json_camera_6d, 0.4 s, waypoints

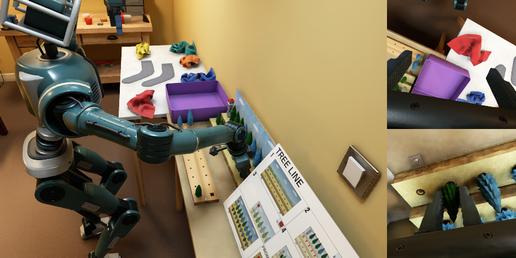R 187 160 983, 27 73 63, -16 -61 77, 23. L -301 -396 1022, -3 80 60, -43 -56 71, 110. Base. Camera 758, 3 -80 -61
{"right": {"position": [0.187, 0.160, 0.983], "rotation": [-0.949, 0.312, 0.047, -0.162, -0.612, 0.774], "gripper": 0.023}, "left": {"position": [-0.301, -0.396, 1.022], "rotation": [-0.904, 0.236, -0.356, -0.426, -0.556, 0.714], "gripper": 0.110}, "base": [0.000, 0.000, 0.000]}

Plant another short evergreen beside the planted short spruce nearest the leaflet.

{"right": {"position": [0.186, 0.162, 0.984], "rotation": [-0.949, 0.313, 0.047, -0.163, -0.611, 0.775], "gripper": 0.038}, "left": {"position": [-0.301, -0.396, 1.022], "rotation": [-0.904, 0.236, -0.356, -0.426, -0.556, 0.714], "gripper": 0.110}, "base": [0.000, 0.000, 0.000]}
